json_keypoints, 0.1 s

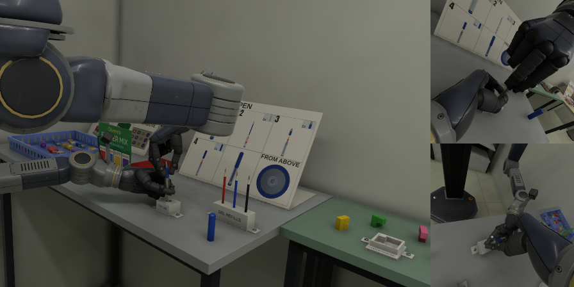R 523 10 974, 5 -7 -100, -70 71 -9, 3, tips 15 36 125, 25 53 126, 6 55 125, -10 43 56, -22 42 51. L 527 -3 917, 11 -96 -26, -99 -11 0, 0, tips 18 -42 122, 18 -49 123, 6 -45 63, -10 -43 56, -22 -42 51. Base. Camera -84 -656 1248, 75 63 -22, 66 -75 8
{"right": {"points": [516.2, 18.2, 1093.1, 530.7, 2.3, 974.5, 514.9, 18.3, 972.6], "thumb": [15.1, 36.3, 124.6], "index": [24.6, 53.0, 125.9], "middle": [5.7, 54.6, 125.0], "ring": [-10.0, 43.0, 55.9], "little": [-21.7, 41.6, 51.3]}, "left": {"points": [514.1, 112.4, 948.6, 516.9, -3.8, 917.2, 536.8, -1.6, 917.2], "thumb": [17.5, -42.0, 121.6], "index": [17.7, -48.6, 123.2], "middle": [6.4, -44.6, 63.2], "ring": [-10.0, -43.2, 55.7], "little": [-22.0, -42.0, 50.8]}, "base": [0.0, 0.0, 0.000]}

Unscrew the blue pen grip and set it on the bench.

{"right": {"points": [515.5, 19.5, 1093.0, 532.0, 1.2, 974.8, 513.5, 19.7, 972.3], "thumb": [15.0, 34.3, 123.6], "index": [25.7, 56.0, 124.9], "middle": [5.7, 56.7, 124.9], "ring": [-10.2, 43.3, 55.6], "little": [-21.1, 40.7, 52.1]}, "left": {"points": [514.8, 123.8, 948.3, 519.5, 7.7, 916.9, 539.3, 10.2, 917.0], "thumb": [19.6, -70.0, 105.0], "index": [23.7, -18.4, 103.7], "middle": [6.4, -44.6, 63.1], "ring": [-10.1, -43.5, 55.6], "little": [-21.5, -41.5, 51.1]}, "base": [0.1, 0.0, 0.000]}
